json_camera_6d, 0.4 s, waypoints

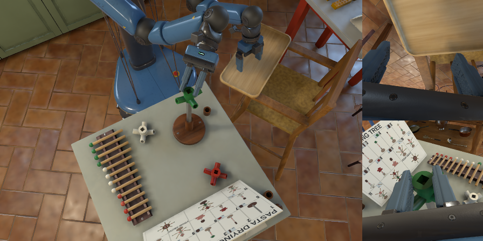R 25 -91 824, -35 93 3, -92 -35 18, 31. L 290 -248 1185, 15 58 80, 81 -53 23, 94. Base. Camera 1859, -3 -38 -93
{"right": {"position": [0.025, -0.091, 0.824], "rotation": [-0.175, -0.036, -0.984, -0.919, -0.354, 0.176], "gripper": 0.031}, "left": {"position": [0.290, -0.248, 1.185], "rotation": [-0.563, -0.620, 0.546, 0.814, -0.532, 0.234], "gripper": 0.094}, "base": [0.000, 0.000, 0.000]}

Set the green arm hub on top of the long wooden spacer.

{"right": {"position": [0.028, -0.050, 0.925], "rotation": [-0.175, -0.035, -0.984, -0.919, -0.353, 0.176], "gripper": 0.026}, "left": {"position": [0.290, -0.249, 1.185], "rotation": [-0.563, -0.620, 0.546, 0.814, -0.532, 0.234], "gripper": 0.094}, "base": [0.000, 0.000, 0.000]}
